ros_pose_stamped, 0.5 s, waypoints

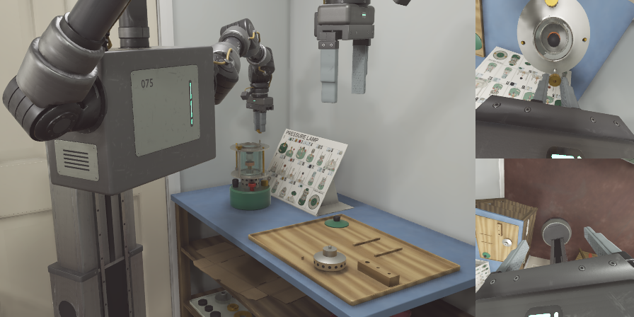R 555 -103 554, 0 0 -100, 0 -100 0, 110. L -135 866 286, 0 0 -100, -92 39 0, 23. Base. Camera 832 -853 639, -51 83 -23, 85 52 -2
right_pose: {position: {x: 0.5552, y: -0.1026, z: 0.5544}, orientation: {x: -1.000, y: 0.001, z: 0.001, w: 0.001}}
right_gripper: {position: 0.1100}
left_pose: {position: {x: -0.1355, y: 0.8660, z: 0.2862}, orientation: {x: -0.552, y: 0.834, z: 0.001, w: 0.002}}
left_gripper: {position: 0.0228}
base: {forward: 0.0000, left: 0.0000, turn_left: 0.000}

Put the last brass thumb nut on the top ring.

right_pose: {position: {x: 0.5552, y: -0.1025, z: 0.5544}, orientation: {x: -1.000, y: 0.001, z: 0.001, w: 0.001}}
left_pose: {position: {x: -0.1354, y: 0.8657, z: 0.2521}, orientation: {x: -0.552, y: 0.834, z: 0.001, w: 0.002}}
left_gripper: {position: 0.0190}
